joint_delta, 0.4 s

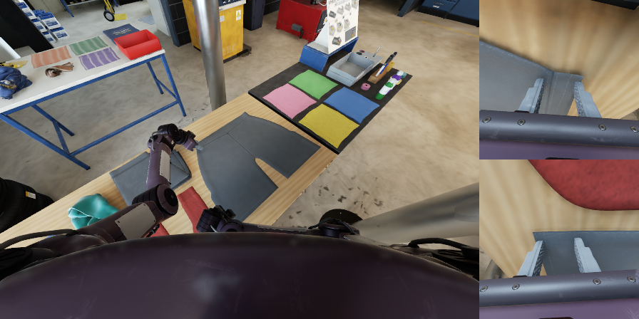R joints 18 11 -87 97 20 -102 113, 265 34 817, 22 -26 -94, 75 66 -1, 44. L joints 33 -2 28 48 -31 -65 -44, 652 224 818, 33 -38 -87, 75 66 0, 44. Torso joints 825. Base. Head 0 58. Camera 123 1 1522, 53 0 -85, 0 -100 0

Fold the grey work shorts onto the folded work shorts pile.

R498492507488498503494490 L490495499512498500503484 B500500500
